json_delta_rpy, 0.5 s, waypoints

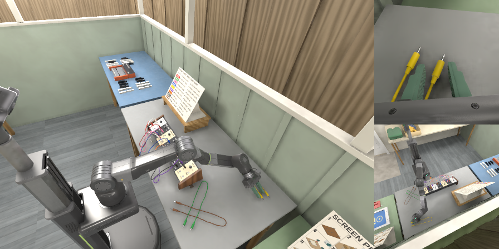R 824 -383 16, 20 -75 -63, -97 -26 0, 32. Base. Camera 164 -660 1012, 37 66 -65, 88 -47 2

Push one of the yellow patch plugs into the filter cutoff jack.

{"arm": {"position": {"x": 0.0, "y": -1.2, "z": -0.8}, "rotation": {"roll": 0.0, "pitch": 0.1, "yaw": 0.0}, "grip": 0.00}, "base": {"forward": 0.1, "left": 0.1, "turn_left": 0.0}}
